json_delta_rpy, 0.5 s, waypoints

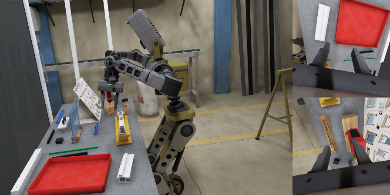R 340 -332 1004, 2 -9 -100, 100 6 1, 51. L 364 402 1062, 21 14 -97, 97 -19 18, 50. Base. Camera 312 1485 1436, -11 -95 -31, -99 14 -8

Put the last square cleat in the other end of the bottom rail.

{"right": {"position": {"x": 11.7, "y": -144.6, "z": -21.0}, "rotation": {"roll": 4.8, "pitch": 1.0, "yaw": -19.7}}, "left": {"position": {"x": 0.1, "y": 0.1, "z": 0.1}, "rotation": {"roll": 0.1, "pitch": 0.0, "yaw": 0.0}}}
